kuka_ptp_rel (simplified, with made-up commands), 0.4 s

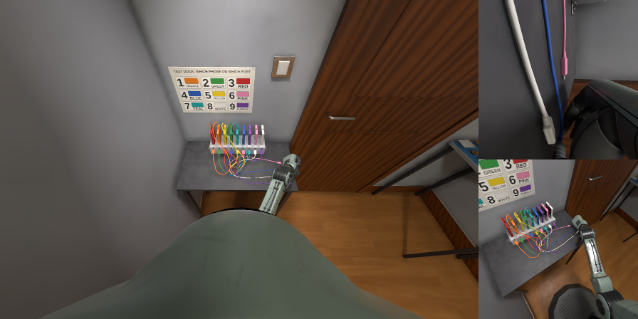R joints 26 7 91 -18 -38 -39, 614 -334 773, 12 -76 -64, 99 10 7, 2, tips 22 40 129, 24 70 131, 8 52 89, -14 48 79. Torso joints 604. Base. Camera 102 1 1573, 58 1 -82, 2 -100 0

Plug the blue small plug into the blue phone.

GRIP(0.0)
SET_thumb({thumb_x -0.1, thumb_y 0.6, thumb_z 0.2})
SET_index({index_x 0.0, index_y -0.1, index_z 0.9})
SET_middle({middle_x 0.1, middle_y -0.6, middle_z -5.1})
SET_ring({ring_x 0.0, ring_y 1.1, ring_z -5.2})
